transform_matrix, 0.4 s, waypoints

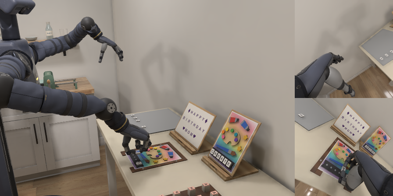R 465 -455 25, 1 0 -100, 100 3 1, 6, tips 18 32 106, 18 61 108, 7 45 63, -10 42 56, -22 42 51. L 498 168 280, 0 0 -100, -100 0 0, 96, tips 15 12 123, 21 -106 124, 4 -106 125, -13 -107 122, -28 -104 102. Camera 254 -1282 495, 28 91 -29, 95 -30 -4
right matrix: -0.030 1.000 0.007 0.465 1.000 0.030 0.002 -0.455 0.002 0.007 -1.000 0.025; gripper: 0.006; thumb: 0.018 0.032 0.106; index: 0.018 0.061 0.108; middle: 0.007 0.045 0.063; ring: -0.010 0.042 0.056; little: -0.022 0.042 0.051
left matrix: 0.000 -1.000 -0.001 0.498 -1.000 0.000 0.000 0.168 0.000 0.001 -1.000 0.280; gripper: 0.096; thumb: 0.015 0.012 0.123; index: 0.021 -0.106 0.124; middle: 0.004 -0.106 0.125; ring: -0.013 -0.107 0.122; little: -0.028 -0.104 0.102

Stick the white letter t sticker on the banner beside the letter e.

right matrix: -0.026 1.000 0.005 0.457 1.000 0.026 0.002 -0.472 0.002 0.005 -1.000 0.009; gripper: 0.000; thumb: 0.018 0.038 0.103; index: 0.019 0.054 0.105; middle: 0.007 0.044 0.063; little: -0.021 0.041 0.052
